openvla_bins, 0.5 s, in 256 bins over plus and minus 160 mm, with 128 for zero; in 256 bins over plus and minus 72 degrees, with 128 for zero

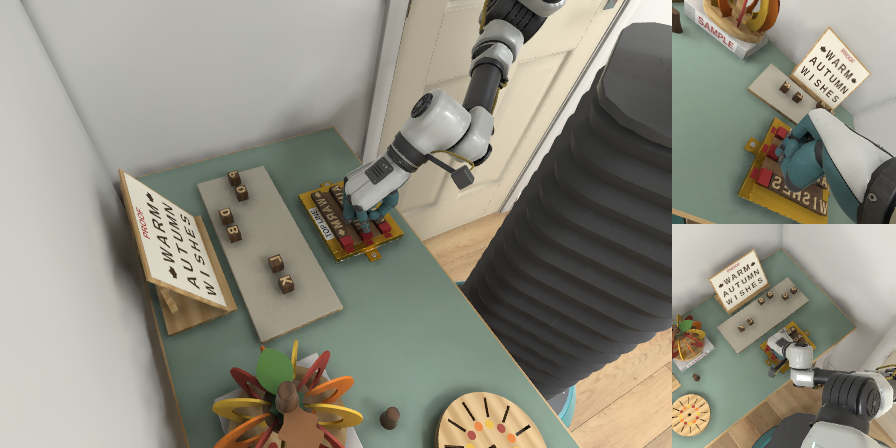R 52 5 718, -9 63 77, -89 30 -35, 0, tips 21 44 80, 18 45 124, 6 44 74, -10 40 66, -22 39 60. Base. Camera 597, 8 -63 -78

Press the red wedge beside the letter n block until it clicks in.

128 127 127 128 128 128 0 128 128 128 128 129 127 128 128 128 128 128 128 128 128 128 128 128 128
